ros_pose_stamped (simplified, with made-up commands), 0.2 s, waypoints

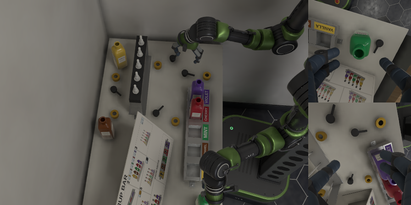R 480 -91 224, -4 -1 -100, -100 9 4, 68, tips 0 -43 146, 12 42 147, -12 42 147. L 255 470 217, 1 -3 -100, -37 93 -3, 68, tips 0 43 146, 12 -42 147, -12 -42 147. Base. Camera 366 734 1548, 13 -39 -91, -96 -28 -1
right_pose: {position: {x: 0.4796, y: -0.0915, z: 0.2236}, orientation: {x: 0.675, y: -0.737, z: -0.013, w: 0.018}}
right_gripper: {position: 0.0677}
right_thumb: {thumb_x: 0.0000, thumb_y: -0.0428, thumb_z: 0.1458}
right_index: {index_x: 0.0115, index_y: 0.0419, index_z: 0.1468}
right_middle: {middle_x: -0.0115, middle_y: 0.0420, middle_z: 0.1467}
left_pose: {position: {x: 0.2547, y: 0.4699, z: 0.2171}, orientation: {x: -0.189, y: 0.982, z: -0.017, w: 0.002}}
left_gripper: {position: 0.0677}
left_thumb: {thumb_x: 0.0000, thumb_y: 0.0430, thumb_z: 0.1457}
left_index: {index_x: 0.0115, index_y: -0.0418, index_z: 0.1467}
left_middle: {middle_x: -0.0115, middle_y: -0.0417, middle_z: 0.1467}
base: {forward: 0.0000, left: 0.0000, turn_left: 0.000}

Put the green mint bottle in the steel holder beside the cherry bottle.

right_pose: {position: {x: 0.4795, y: -0.0915, z: 0.2234}, orientation: {x: 0.675, y: -0.737, z: -0.013, w: 0.018}}
right_gripper: {position: 0.0679}
right_thumb: {thumb_x: 0.0000, thumb_y: -0.0427, thumb_z: 0.1458}
right_index: {index_x: 0.0115, index_y: 0.0423, index_z: 0.1468}
right_middle: {middle_x: -0.0115, middle_y: 0.0425, middle_z: 0.1467}
left_pose: {position: {x: 0.2575, y: 0.4706, z: 0.1938}, orientation: {x: -0.173, y: 0.985, z: -0.014, w: 0.005}}
left_gripper: {position: 0.0682}
left_thumb: {thumb_x: 0.0000, thumb_y: 0.0426, thumb_z: 0.1457}
left_index: {index_x: 0.0115, index_y: -0.0415, index_z: 0.1467}
left_middle: {middle_x: -0.0115, middle_y: -0.0415, middle_z: 0.1467}
